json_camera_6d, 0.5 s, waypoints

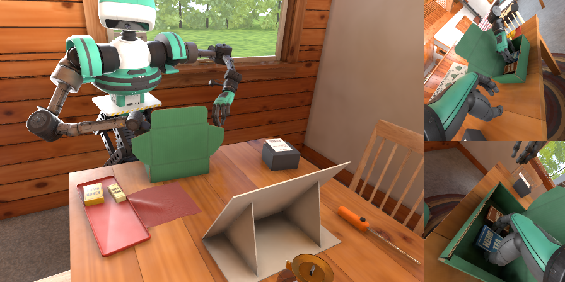R -182 92 1123, 0 94 35, 93 -12 33, 50, tips 15 13 125, 23 78 126, 6 78 125, -10 43 56, -22 42 51. L 36 -80 1233, 2 98 21, 49 -19 85, 31, tips 15 -24 125, 23 -70 125, 7 -70 125, -10 -40 66, -21 -39 60. Base. Camera 607, 4 -90 -44
{"right": {"position": [-0.182, 0.092, 1.123], "rotation": [-0.357, -0.325, 0.876, 0.934, -0.123, 0.335], "gripper": 0.050, "thumb": [0.015, 0.013, 0.125], "index": [0.023, 0.078, 0.126], "middle": [0.006, 0.078, 0.125], "ring": [-0.010, 0.043, 0.056], "little": [-0.022, 0.042, 0.051]}, "left": {"position": [0.036, -0.080, 1.233], "rotation": [-0.871, -0.083, 0.484, 0.491, -0.192, 0.850], "gripper": 0.031, "thumb": [0.015, -0.024, 0.125], "index": [0.023, -0.070, 0.125], "middle": [0.007, -0.070, 0.125], "ring": [-0.010, -0.040, 0.066], "little": [-0.021, -0.039, 0.060]}, "base": [0.000, 0.000, 0.000]}

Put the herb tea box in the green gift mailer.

{"right": {"position": [-0.183, 0.094, 1.124], "rotation": [-0.358, -0.327, 0.875, 0.934, -0.121, 0.337], "gripper": 0.064, "thumb": [0.015, 0.005, 0.125], "index": [0.023, 0.087, 0.126], "middle": [0.006, 0.088, 0.125], "ring": [-0.010, 0.041, 0.060], "little": [-0.021, 0.040, 0.053]}, "left": {"position": [0.036, -0.080, 1.233], "rotation": [-0.871, -0.083, 0.484, 0.491, -0.192, 0.850], "gripper": 0.031, "thumb": [0.015, -0.024, 0.125], "index": [0.023, -0.070, 0.125], "middle": [0.006, -0.070, 0.125], "ring": [-0.010, -0.040, 0.066], "little": [-0.021, -0.039, 0.060]}, "base": [0.000, 0.000, 0.000]}
